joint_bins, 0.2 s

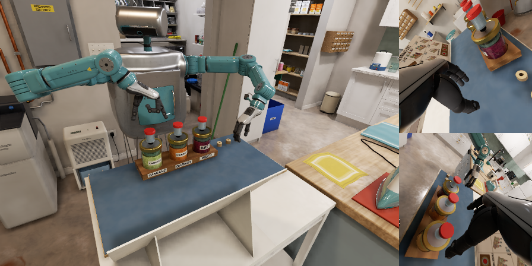R joints 98 52 -73 117 103 -69 -5, 414 -127 1161, 1 1 -100, 33 94 1, 71, tips 15 -11 123, 15 105 124, 6 43 73. L joints 104 57 -109 88 127 -54 -58, 502 260 1024, 0 -1 -100, -27 96 -1, 52, tips 15 -13 125, 22 -80 125, 4 -80 126. Torso joints 355. Base. Camera 1086 -331 1480, -74 46 -49, 51 86 4

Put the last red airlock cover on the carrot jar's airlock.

123 148 137 120 146 116 98 190 128 128 128 128 128 128 128 128 128 128 128 128 128 128 128 128 138 128 128 128 128 128 128 128 128 128 128 128 128 128
